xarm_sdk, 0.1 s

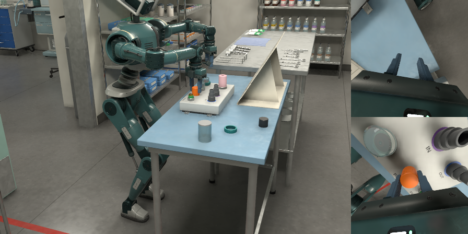R 416 -103 84, 0 0 -100, 94 -35 0, 41. L 360 318 115, 0 -1 -100, -71 71 -1, 43. Base. Camera 1050 -1914 728, -36 85 -38, 93 38 -3
right.set_servo_cartesian([416.3, -102.6, 84.4, 180.0, 0.0, 69.7])
right.set_gripper_position(317)
left.set_servo_cartesian([360.4, 317.7, 115.4, -179.6, -0.2, -135.2])
left.set_gripper_position(333)
base.move(0.0, 0.0, 0.0)

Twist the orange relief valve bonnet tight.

right.set_servo_cartesian([417.2, -102.1, 84.4, 180.0, 0.0, 43.9])
right.set_gripper_position(280)
